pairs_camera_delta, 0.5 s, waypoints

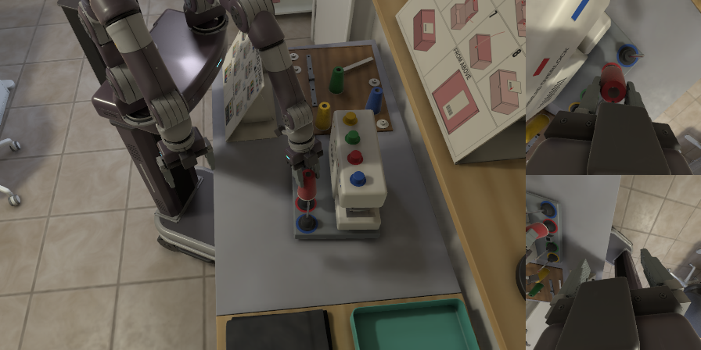R -173 -8 1034, 5 55 83, -89 41 -21, 94. L 129 7 1236, 19 71 68, -85 47 -25, 45. Base. Camera 1226, -5 -55 -83

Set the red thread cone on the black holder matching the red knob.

R: position x=+0 y=+0 z=+0 | L: position x=+3 y=+32 z=+49 rotation rx=-0.1 ry=+0.1 rz=-0.1 grip=-5 | base forward=+0 left=+0 turn_left=+0.0
